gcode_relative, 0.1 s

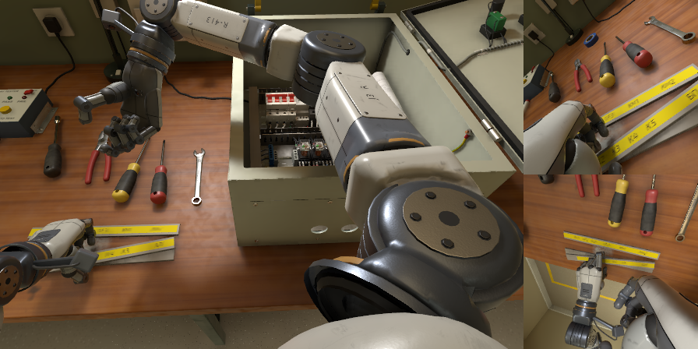R 478 -104 985, -24 97 -1, -1 -1 -100, 28, tips 16 17 107, 16 77 108, 6 44 74, -10 40 66, -21 39 60. L 477 11 753, 1 -1 -100, -79 61 -1, 22, tips 17 -21 107, 17 -72 107, 6 -44 74, -10 -41 64, -22 -40 58. Camera 91 -55 1281, 42 -45 -79, -74 -68 0

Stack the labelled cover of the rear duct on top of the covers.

T1 G91 G1 X0.0 Y0.0 Z0.0 A0.0 B0.0 C0.0 S28.1
T2 G91 G1 X3.7 Y-4.9 Z3.6 A0.0 B0.0 C-1.0 S21.7
